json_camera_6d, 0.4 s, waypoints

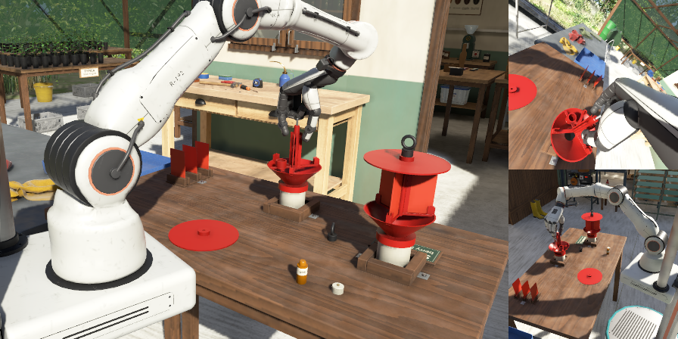R 112 -102 1298, -7 94 34, -75 -28 60, 28, tips 21 32 176, 22 101 178, 9 62 105, -14 57 93, -30 55 84. Base. Camera 1392, 4 -95 -31
{"arm": {"position": [0.112, -0.102, 1.298], "rotation": [-0.660, 0.214, -0.720, -0.748, -0.277, 0.603], "gripper": 0.028, "thumb": [0.021, 0.032, 0.176], "index": [0.022, 0.101, 0.178], "middle": [0.009, 0.062, 0.105], "ring": [-0.014, 0.057, 0.093], "little": [-0.030, 0.055, 0.084]}, "base": [0.000, 0.000, 0.000]}

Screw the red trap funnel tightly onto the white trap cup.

{"arm": {"position": [0.113, -0.101, 1.298], "rotation": [-0.662, 0.207, -0.721, -0.746, -0.276, 0.606], "gripper": 0.021, "thumb": [0.021, 0.036, 0.176], "index": [0.022, 0.095, 0.178], "middle": [0.009, 0.062, 0.106], "ring": [-0.014, 0.057, 0.093], "little": [-0.030, 0.055, 0.084]}, "base": [0.000, 0.000, 0.000]}
